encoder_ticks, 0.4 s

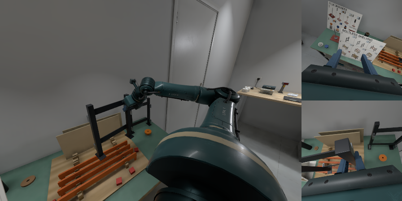R joints 62 103 -49 124 -102 60 39, 431 -452 326, 70 -9 -71, -16 -99 -3, 20. L joints 28 103 11 127 -79 68 29, 404 326 454, 75 -16 -64, -21 -98 0, 60. Torso joints 475. Base. Head -61 23. Camera 74 -82 580, 45 -81 -38, -87 -49 0
2749,3225,1495,3460,882,2727,2496,20,2361,3220,2171,3489,1147,2821,2382,60,475,0,0,2048,1355,2305

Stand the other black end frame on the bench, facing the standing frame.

2750,3222,1496,3458,889,2725,2499,0,2362,3217,2168,3487,1144,2821,2380,60,475,-24,-7,1977,1356,2305
